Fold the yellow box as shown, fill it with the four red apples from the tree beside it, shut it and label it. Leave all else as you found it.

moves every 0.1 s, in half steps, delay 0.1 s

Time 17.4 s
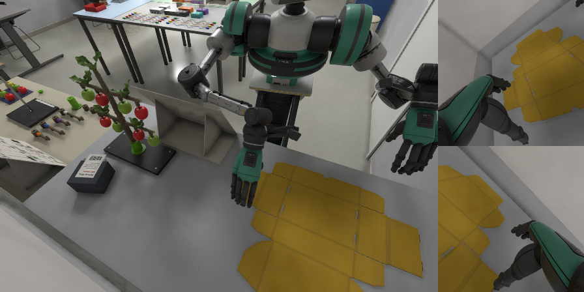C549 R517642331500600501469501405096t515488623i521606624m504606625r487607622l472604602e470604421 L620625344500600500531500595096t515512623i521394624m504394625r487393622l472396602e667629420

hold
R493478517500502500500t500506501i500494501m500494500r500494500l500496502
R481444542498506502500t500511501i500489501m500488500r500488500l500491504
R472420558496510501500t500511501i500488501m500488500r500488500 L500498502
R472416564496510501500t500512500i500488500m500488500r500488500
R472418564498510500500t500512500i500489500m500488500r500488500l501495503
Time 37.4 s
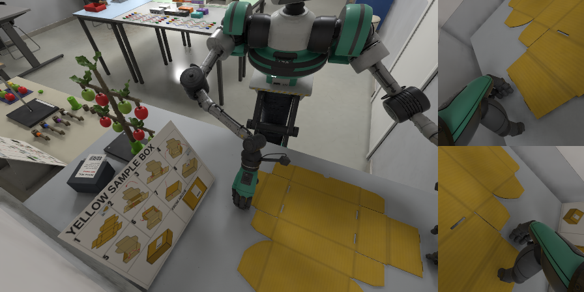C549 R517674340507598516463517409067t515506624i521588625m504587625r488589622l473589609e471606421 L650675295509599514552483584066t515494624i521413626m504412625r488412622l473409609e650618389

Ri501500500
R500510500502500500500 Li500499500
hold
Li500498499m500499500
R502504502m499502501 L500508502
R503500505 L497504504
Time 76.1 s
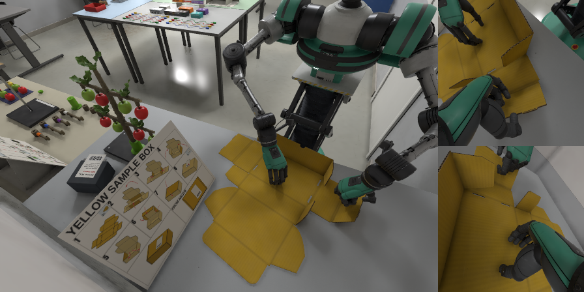C549 R545674364500600499537499407052t514514624i521580626m504581626r488581621l472583609e510605463 L600665330543587475576451458018t517478606i517432608m506456574r490460566l478461560e667619370

Rt505506500m501500500 L475510516499500494500t503489498
L496510499507500505500
R500530502 L510502489513500518500t502493502
Rm500498500 L519494483518500529500t501494502
Rt504505500 L519488483519500533500t500496502
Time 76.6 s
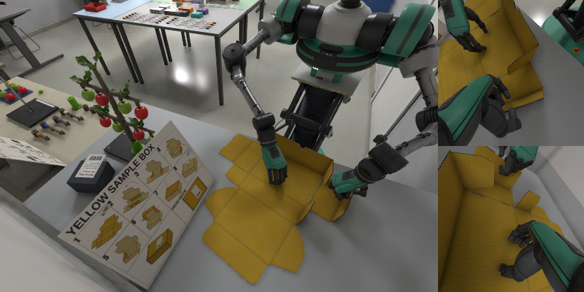C549 R545674364500600499537499407052t515514624i521580625m505582625r488581621l472583609e510605463 L598663331537590479579457456011t519470604i517432608m506456574r490460566l478461560e667620370

L524492477519500533500t500499501
Rm500498500 L531504469519500531500t498505501
Rt504505501i499501500 L540518462517500531500t498506501
Rm499498500 L545526459517500533500
L538524466514500525500
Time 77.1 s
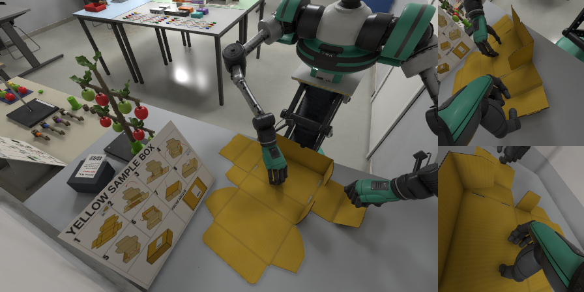C549 R545674363500600499537499407051t515514624i521580625m504581625r488581621l472583609e510605463 L606664325508600495587490451012t518472606i517432608m506456574r490460566l478461560e676620372

L517514482506498511500t500501500
Lt500501500
Ri499502500
hold
hold
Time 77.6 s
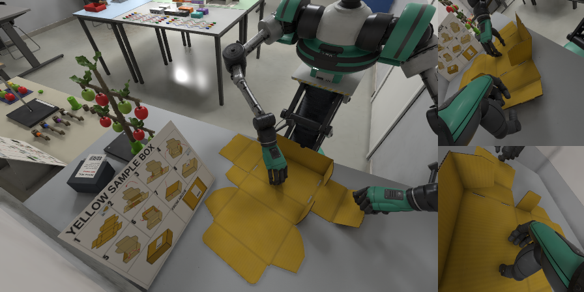C549 R545674363500600500537500407051t515514625i520580625m504580625r488581621l472583609e510605462 L610666322500600500588500452014t517474606i517432608m506456574r490460566l478461560e677621373

L501502494506502511500
Ri500502500m501500500 L501502494513502522500
L501508496516500525500
Rt504504500 L501514496514500525500
Rm500501501 L496530499511500520500
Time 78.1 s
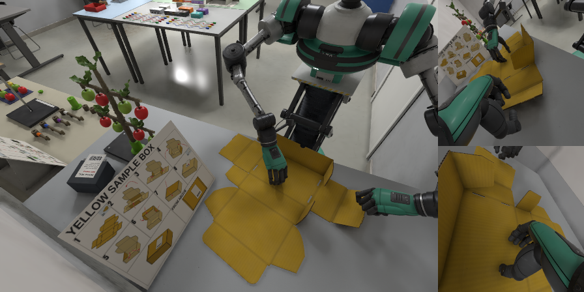C549 R545674363499600500537500407051t515514625i521580625m504580625r488581621l472583609e510605462 L609667322485599508586517452014t517474606i517432608m506456574r490460566l478461560e676622374

L491542503510500516500
Ri500501501 L485532508506500511500
L478510513505500509500
L473498520
Ri501502500 L466492523500500498500
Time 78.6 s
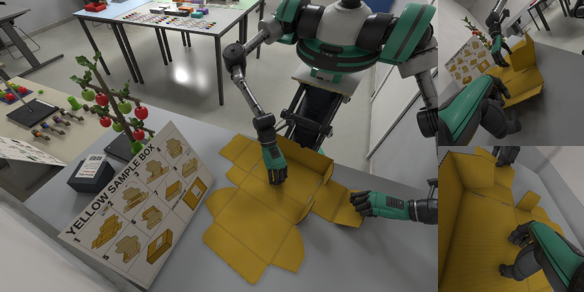C549 R545674363500600499537500407051t515514625i521580626m504579625r488581621l472583609e510605462 L606672325473595515583531453014t517474606i517432608m506456574r490460566l478461560e673626375

Rt504503500 L461488526492500485500
Rm500502500 L461486526488500476500
Rm499502500 L475488518491500482500
L489496504
Rt503503500
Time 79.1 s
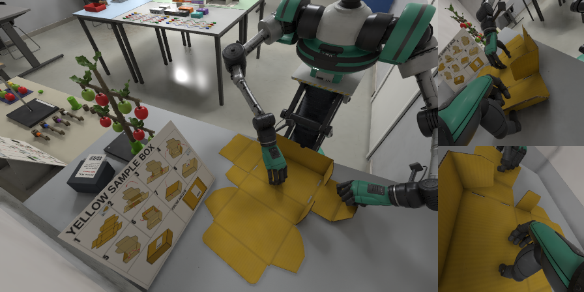C549 R545674363500600499537500407051t516514624i521581625m504580625r488581621l472583609e510605462 L598669331485599508586517452015t517474606i517432608m506456574r490460566l478461560e675627377

hold
Lt500499500
Rm500502501
hold
Rt502503501 L496500499
Ri500501501
hold
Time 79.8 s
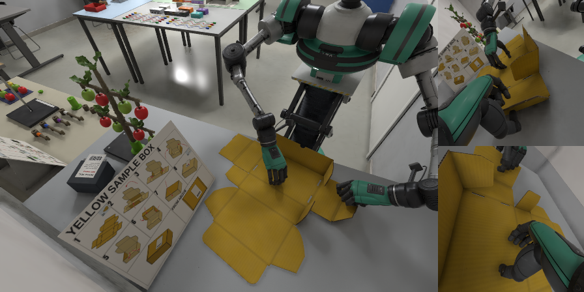C549 R545674363500600499537500407052t516514624i521580625m504580625r488581621l472583609e510605463 L598669331485598508586517452015t517474607i517432608m506456574r490460566l478461560e675627377

hold
Li501506500
Rt502503500 L498500498
Ri500502500 L500498498t500499500i501506500
L501498496t500499500i501506500
L501498496t500500499i500506500
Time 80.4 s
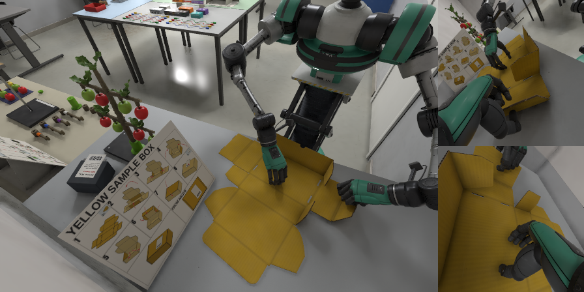C549 R545674363500600499537499407052t516513625i521580626m504581626r488581621l472583609e510605463 L598668331485598508586517452012t517474607i518438608m506456574r490460566l478461560e675627377

Rt501503500 L498498498i500506500
Ri500502500 L498498498i500506500
L498498498i501506499
Rm501501500 Lt500494499i501505497m500500499r500500499l501500499
Lt501486495i502510491m500500497r500500497l501500497
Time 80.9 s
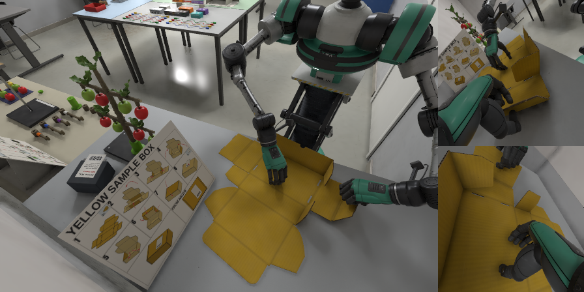C549 R545674363500600499536499407052t515513624i521580625m504581625r488581621l472583609e510605463 L598667331485598508586517452008t517474606i519447609m506456574r490460566l478461560e676626377

Rt501502500i500502500 Lt503478491i504515487
Lt503478488i503514488m500500497r500500497l500500497
L496502499502500500500t503477487i503513493m500500497r500500497l500500498
L494498501t503474484i503515491m500500497l500500498
L484476510499498496500m500500497r500500497l501499498
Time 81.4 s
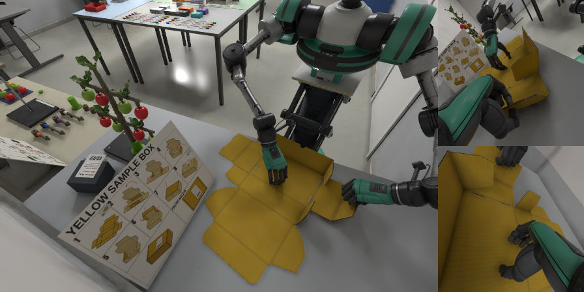C549 R545674363500600499536499407052t515513624i521580625m505581625r488581621l472583609e510605463 L599667331485599508585517451000t517468608i521454603m506456570r490458565l479460556e675626376

Rt501503501m500500501 L473452516496498489500t504474481i504516487m500500497r500500497l501499498
L466440523494498487500m500500497r500500497l500499498
Rm499500501 L459442528494498487500
Ri501503500 L452450533496498489500m500500497r500500497l500500498
Rt502504500 L447460538496498489500e480488487
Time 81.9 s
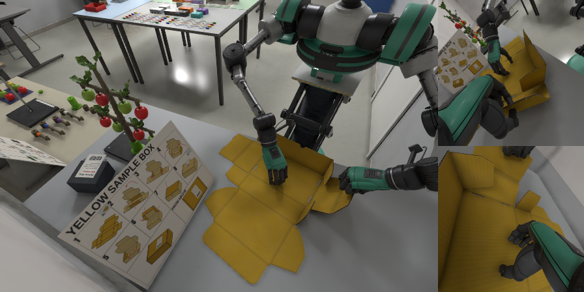C549 R545674363500600500536500407052t515513625i521580625m504581625r488581621l472583609e510605462 L593654336495600502586505450000t517468609i520455605m507456566r490456564l479459554e673623373

L443470540496498489500m500499498r500500497l500499498
Ri500501500 L445478540496498489500
L464488525
Ri499500500 L485496508500496498500i504516485m500500499r500500498
Ri500499500
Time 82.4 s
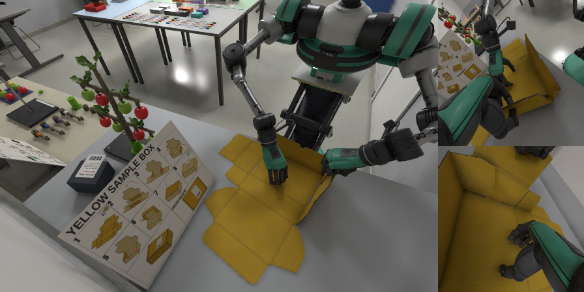C549 R545674363500600499537500407053t515513624i522582625m504581625r488581621l472583609e510605462 L582647345504600498586495450000t517468610i520454605m507455564r490455562l478458551e668621371

Ri500499500 L496500497
Ri500498500 Lt503478486i503513488r500500499
Lt501492496i501505497r500501500
Lt500501500i500500501r500500501
Li500499500
Ri500498501 Lt501502499i500498500
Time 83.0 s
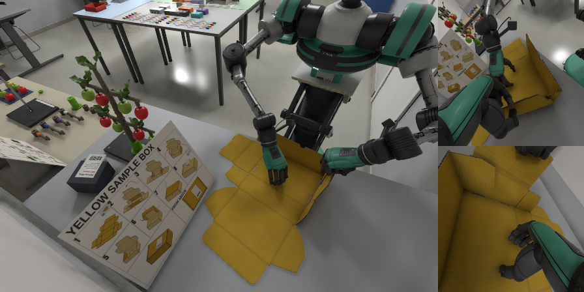C549 R546674363500600499537500407053t515513624i521582625m504580625r488581621l472583609e510605462 L582647345504600498587496451000t516469611i520454606m507454564r490454561l478458551e668621371

Rt503505501i499497501m500500501 Lt500502499i499497501
Rt503505500 Lt501503497i499492501m500501502r500501500l500501501
Lt501506496i498484502l500502504
Lt500511494i498480501m500501506r500504502l500501503
Ri500497499m501501500 Lt497515497i497480501m500503507r500503502l501502503
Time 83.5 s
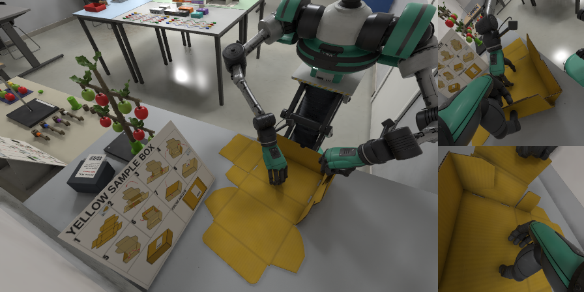C549 R546674363500600499537499407053t515513624i521581626m504580626r488581621l472583609e510605463 L582647345504600498587496451009t517475609i519446607m507455565r490455562l478459553e668621371

Rt503506500 Lt497514498i498486500m500501508l501501504
Lt498511500r500501501
Ri500498500
Lr500501501l500500502
Lt501502498
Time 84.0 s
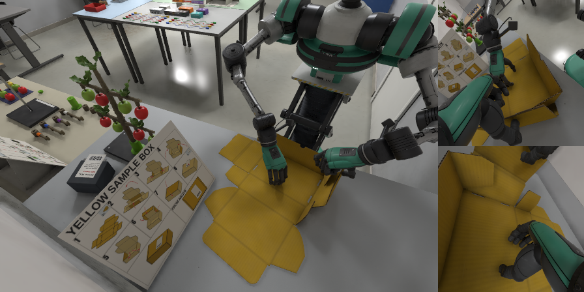C549 R545674363500600499537500407052t515513624i521580625m505581625r488581621l472583609e510605462 L582647345504600498587496451035t514491608i516425607m507457574r490458565l479461558e668621371

Lt501500498r500501501
Rm499500500 Lt501499498
Rt503506501 Lt501498498r500501501
L498498498t501498498
L494482501503500505500
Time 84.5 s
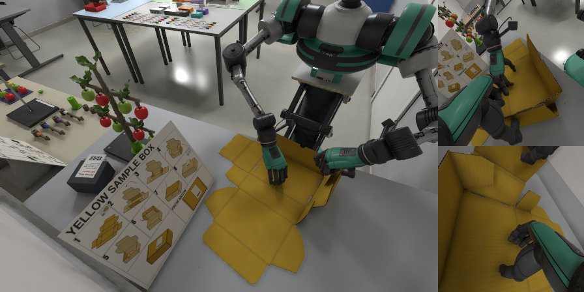C549 R545674363500600500537500407052t515513624i521580625m504581625r488581621l472583609e510605462 L582647345504600498587496451033t515488608i516425607m507456574r490459566l479461559e668621371

Rm500499500 L487466506506500511500t501499499
L485458508508500513500
R499524506i500499500 L487460508508500511500
R499488506 L491474503505500507500t500499499
R499450504t503505499 L496492499t500498499
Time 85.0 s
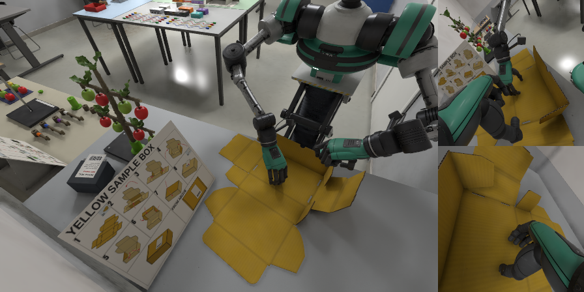C549 R545674364500600501537501407050t515515625i521581625m504580625r488581621l472583609e510605462 L579638347494600503587507451030t516486608i516425607m507456574r490460566l479461559e667621371

R500446498t500499499 Lt500497499
Rt498496499i500501500 Lt500496499
R502498502t497495500
R500500500
hold
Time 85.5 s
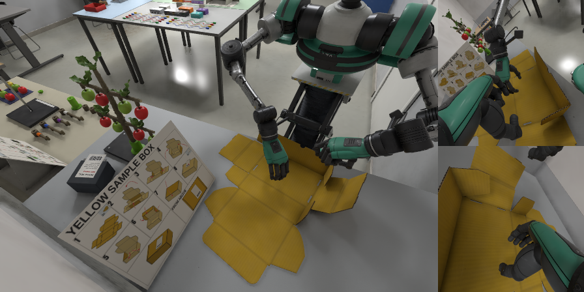C549 R545667364500600500537500407050t516515624i521580625m504580625r488581621l472583609e508602464 L579637347494600504587507451026t516482606i516425607m507456574r490460566l479461559e667621371

hold
hold
L502500502
hold
hold
hold
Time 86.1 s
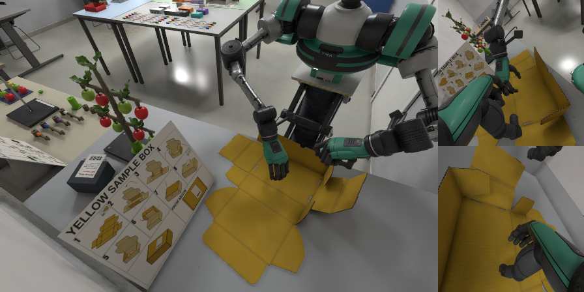C549 R545667364500600500537500407051t515514624i521580625m504580625r488581621l472583609e508602464 L579637347494600504587507451026t516481606i516425607m507456574r490460566l479461559e667621371

Lt500501501i500499502m500500501
Lt501505509i500493511m499499512
Lt501514516i501481517m498486535
Lt499524516i504475514m499463547
Lt500525508i506480505m501443537
Li506490500m502457518
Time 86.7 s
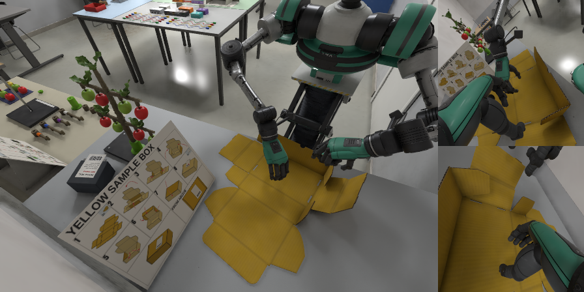C549 R545667364500600500537500407051t515514624i521580625m504580625r488581621l472583609e508602464 L579637347494600504587507451079t516505625i520397625m505423623r490460566l479461559e667621371

Lt499508498i504497499m501472502
Lm500488499
hold
hold
hold
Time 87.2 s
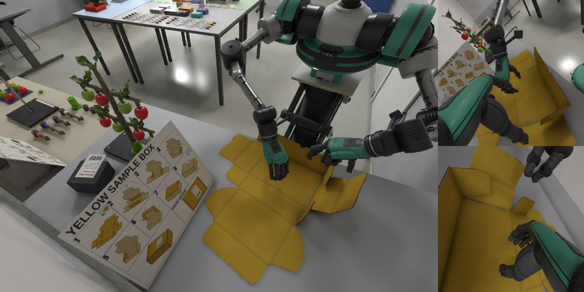C549 R545667364500600500537500407051t515514624i521580625m504580625r488581621l472583609e508602464 L579637347494600504587507451096t515512623i523397625m506394625r490460566l479461559e667621371

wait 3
Rt500496501i499505501m500495498r500498500
Rt500488501i498513501m501482488r500485494l501491500
Rt500480500i496521500m501469470r501466477l505469491
Rt500479498i495520498m502470457r502464458l507457469
Rt500485497m501483464r503476457l505468455
Rm500495483r502492472l502487462
